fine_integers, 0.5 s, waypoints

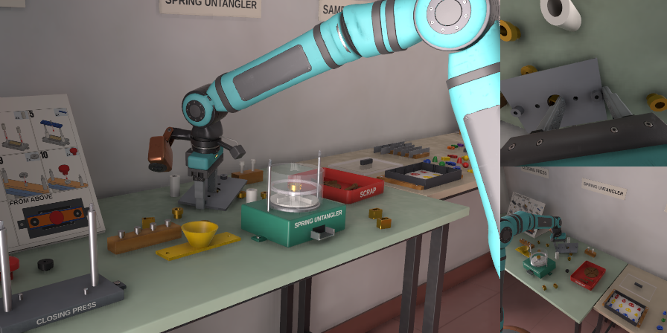R 796 154 21, 14 -12 -98, -49 86 -18, 67. Camera -207 982 396, 70 -68 -23, -69 -72 2
79637,15355,2082,-7822,29261,-2356,6733

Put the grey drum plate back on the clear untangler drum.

79630,15363,4370,-7859,29381,-2174,5733
